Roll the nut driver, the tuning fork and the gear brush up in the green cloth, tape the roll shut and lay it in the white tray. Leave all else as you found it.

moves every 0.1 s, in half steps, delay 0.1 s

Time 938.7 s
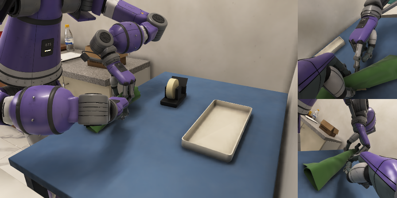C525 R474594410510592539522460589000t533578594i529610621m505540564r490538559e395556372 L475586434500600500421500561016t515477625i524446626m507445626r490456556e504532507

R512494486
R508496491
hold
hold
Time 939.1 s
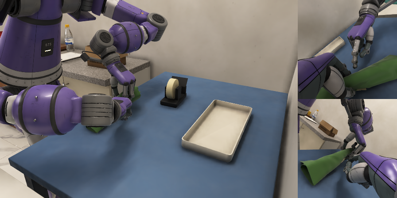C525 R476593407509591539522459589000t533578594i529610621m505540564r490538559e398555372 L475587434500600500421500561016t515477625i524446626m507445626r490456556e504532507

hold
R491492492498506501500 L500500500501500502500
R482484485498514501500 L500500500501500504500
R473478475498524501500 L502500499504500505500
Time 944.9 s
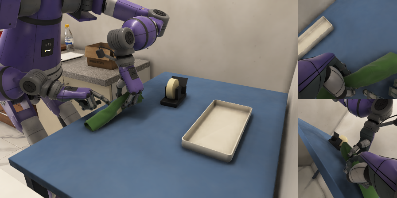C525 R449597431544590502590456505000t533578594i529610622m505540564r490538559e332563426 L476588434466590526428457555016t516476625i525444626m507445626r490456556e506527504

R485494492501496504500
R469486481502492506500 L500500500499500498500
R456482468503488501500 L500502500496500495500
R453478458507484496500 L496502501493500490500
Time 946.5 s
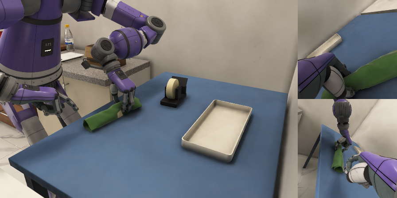C525 R431582392522597512585475546000t533578594i529610621m505540564r490538559e336508361 L475594434499600500421499561016t514476625i524446626m507445627r490456556e503535508

R511498448501474497500 L502500499t501517499i501471500m500474499r500501507
R509498463499482498500 L504500499t501520500i500471499m499471499r500502508
R506498479500490500500 L502502499t500514499i499481498
R502500493 L502502499
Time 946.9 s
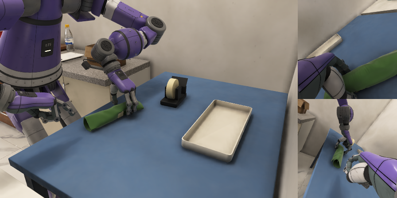C525 R433582382520597516576474559000t533578594i529610621m505540564r490538559e342506357 L475594434500600500421500561061t515492625i525416626m506416626r490459564e503535508

Lt500501500
L501502497
R500500500
L502502499
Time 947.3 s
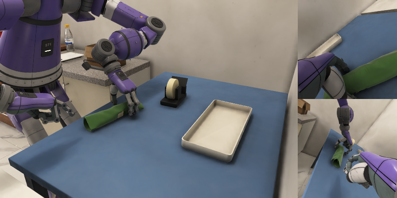C525 R433582382520597516576474560000t533578594i529610621m505540564r490538559e344505357 L476594434500600500421500561069t515495624i524411625m506411626r490460566e503536508

hold
L502500499
L501500497e503494495
hold
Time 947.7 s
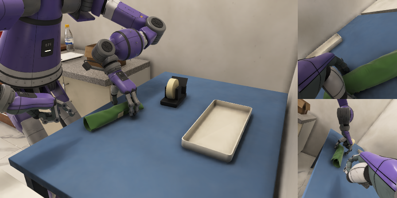C525 R433582382520597516576474560000t533578594i529610621m505540564r490538559e344505357 L476594434500600500421500561069t515495625i524411625m506411626r490460566e503535508

hold
L502500499
hold
L502500499
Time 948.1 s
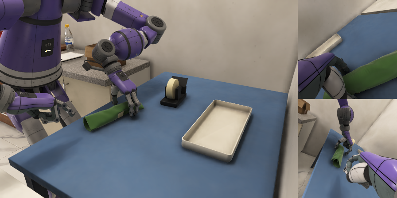C525 R433582382520597516576474560000t533578594i529610621m505540564r490538559e344505357 L476594433500600500421500561068t515495625i524411625m506411626r490460566e503535508

L502500499
hold
L501500497
L501500497
L501494496
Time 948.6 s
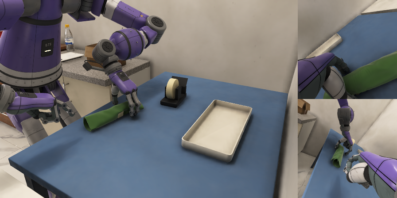C525 R433582382520597516576474560000t533578594i529610621m505540564r490538559e344505357 L476595433500600500421500561068t515495625i524411625m506411626r490460566e503535508

L498486494
L490486488
L486490481
L484494476
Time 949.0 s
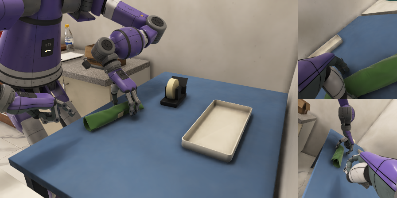C525 R433582382520597516576474560000t533578594i529610621m505540564r490538559e344505357 L476592432500600500421500561068t515495625i524411625m506411626r490460566e503534506

L484498478
L489500485
L494500496
hold
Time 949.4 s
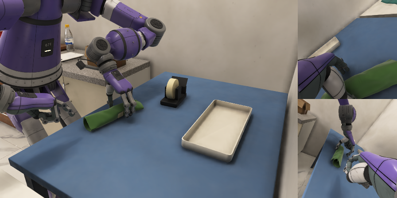C525 R433582382520597516576474560000t533578594i529610621m505540564r490538559e344505357 L473592427500600500421500561069t515495625i524411625m506411626r490460566e502536500

hold
L496502501500506500500
L491504505500514500500e504490505
L489506506500516500500
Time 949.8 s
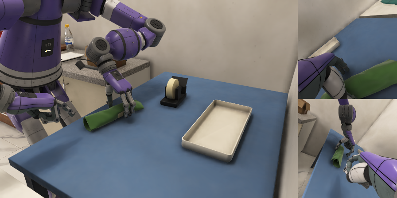C525 R433582382520597516576474560000t533578594i529610621m505540564r490538559e344505357 L472592427500600500422500562069t515495625i524411625m506411626r490460566e502536500

L489508506500516500500
L493514504500512500500
L496516501
L498512501
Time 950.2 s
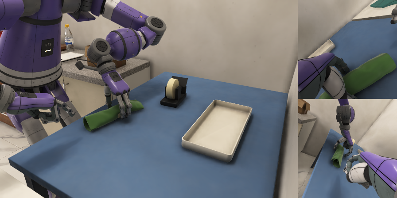C525 R433582382520597516576474560000t533578594i529610621m505540564r490538559e344505357 L470594429500600500429500571069t515495625i524411625m506411626r490460566e503535502

hold
hold
Lt500498500i500503500m500503500
Lt500495500i500505500m500505500
Li500506500m500505500
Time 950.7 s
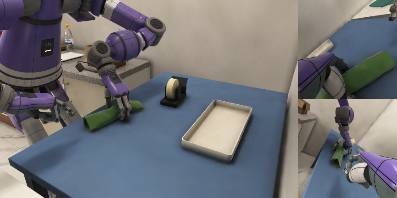C525 R433582382520597516576474560000t533578594i529610621m505540564r490538559e344505357 L470595429500600500430500571068t515494625i524412625m506412626r490460566e502536503

Lt500496500i500505500m500505500
Lt500496500i500505500m500505500
Lt500496500i500505500m500505500
Lt500496500i500505500m500505500
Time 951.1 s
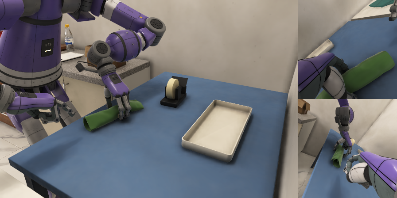C525 R433582382520597516576474560000t533578594i529610621m505540564r490538559e344505357 L470595429500600500430500571056t515489625i524419625m506418626r490460566e502536503

Lt500496500i500505500m500506500
Lt500496500i500505500m500506500
Lt500496500i500505500m500506500
Lt500496500i500505500m500506500
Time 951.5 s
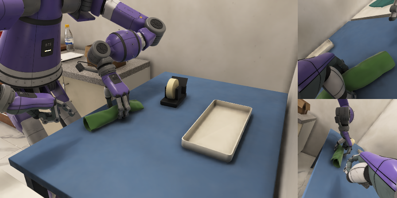C525 R433582382520597516576474560000t533578594i529610621m505540564r490538559e344505357 L470595429500600500430500571044t515484625i524425625m506425626r490460566e502536503

Lt500496500i500505500m500506500
Lt500495500i500505500m500506500
Lt500495500i500505500m500506500
Lt500495500i500505500m500506500
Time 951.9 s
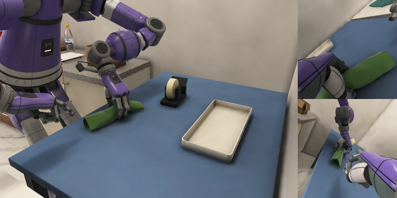C525 R433582382520597516576474560000t533578594i529610621m505540564r490538559e344505357 L470595429500600500430500571033t515480625i524431625m506433626r490460566e502536503

Lt500495500i500505500m500506500
Lt500495500i500505500m500506499
Lt500494500i500505500m500506499
Lt500494500i500505500m500507499
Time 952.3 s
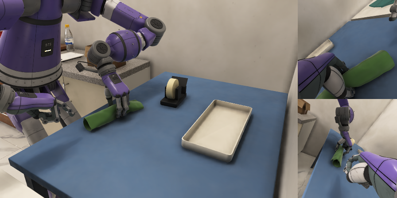C525 R433582382520597516576474560000t533578594i529610621m505540564r490538559e344505357 L470595429500600500430500571022t515475625i524437626m506439626r490460566e502536503

Lt500492499i500506499
Lt500497499i500507499m500502499
Li500507500
Li499507500
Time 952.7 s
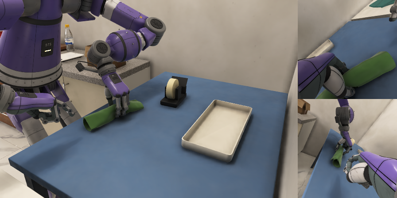C525 R433582382520597516576474560000t533578594i529610621m505540564r490538559e344505357 L470595428500600500430500571020t515475625i524440626m506440627r490460566e502536503

Li499508499
Lt500494499i499505498m500503499
Lt501489498i498507497m500505498r500500499
Lt501485497i498507497m500506497r500500497
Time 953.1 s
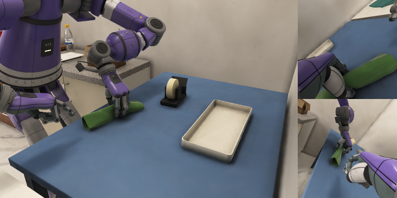C525 R433582382520597516576474560000t533578594i529610621m505540564r490538559e344505357 L470595429500600500430500571020t514477625i525444627m506441626r490460566e502536503

hold
L501502502m500505498r500500497
L499502503r500500497
hold
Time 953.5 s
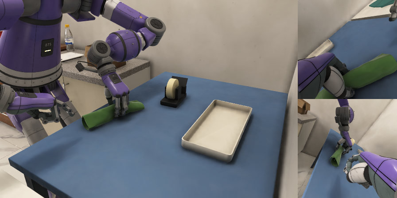C525 R433582382520597516576474560000t533578594i529610621m505540564r490538559e344505357 L470595429500600500430500571018t514476625i525443626m507441625r490460562e502536503

L499502503r500500497
L499502503r500499497
L497502503
Lr500499498
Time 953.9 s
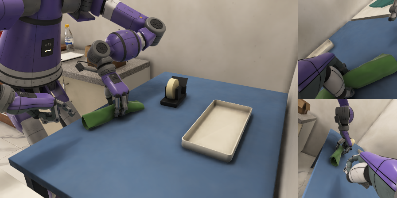C525 R433582382520597516576474560000t533578594i529610621m505540564r490538559e344505357 L470595429500600500430500571018t514475625i525443626m507441626r490459559e502536503

L499502503r500499498
L499502503
L497502503r500499499
L497502503r500499499
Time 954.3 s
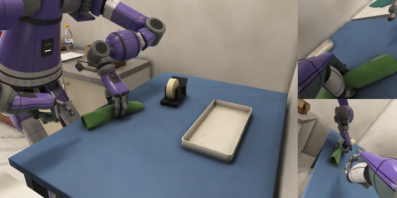C525 R433582382520597516576474560000t533578594i529610621m505540564r490538559e344505357 L469595429500600500430500571018t514475625i525443626m507441626r490458556e502536503

hold
L497502503
hold
hold
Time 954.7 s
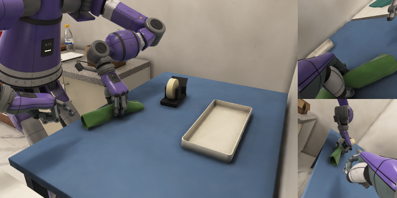C525 R433582382520597516576474560000t533578594i529610621m505540564r490538559e344505357 L469595430500600500430500571018t514475625i525443626m507441626r490457555e502536503

hold
hold
L498502501
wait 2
L498498501
L500492500
L503484497
L504476494
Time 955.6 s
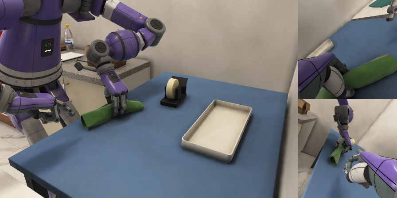C525 R433582382520597516576474560000t533578594i529610621m505540564r490538559e344505357 L469594430500600500430500571018t514475625i525443626m507441626r490457555e502536503

L504472494e508480493
L504468494e510478493
L504468494e508482493
L505472496e507486496
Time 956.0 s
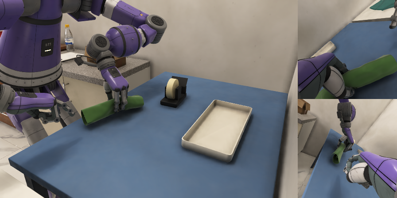C525 R433582382520597516576474560000t533578594i529610621m505540564r490538559e344504356 L470589429500600500429500571018t514475625i525443626m507441626r490457555e504533502

L503484497
hold
hold
hold
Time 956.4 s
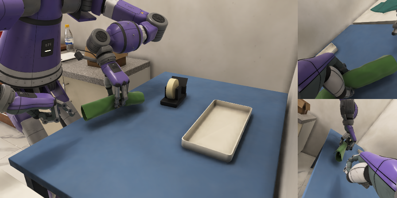C525 R433582382520597516576474560000t533578594i529610621m505540564r490538559e343505357 L470585428500600500430500571018t514475625i525443626m507441626r490457555e505531501

hold
L516486497499500498500
L534470493496498495500
L555454489494496494500
L567446485493496492500e515456520
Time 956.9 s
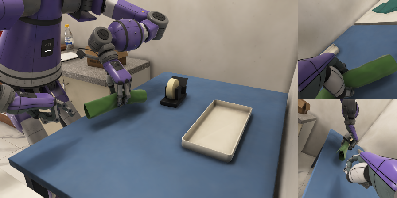C525 R433582382520597516576474560000t533578594i529610621m505540564r490538559e343505357 L475581427502600498429503570018t514475625i525443626m507441626r490457555e506527504

L576444482493494490500e514454523
L584450481493494490500e510460524
L592458479490492488500e508468525
L594470478490492488500e505478522
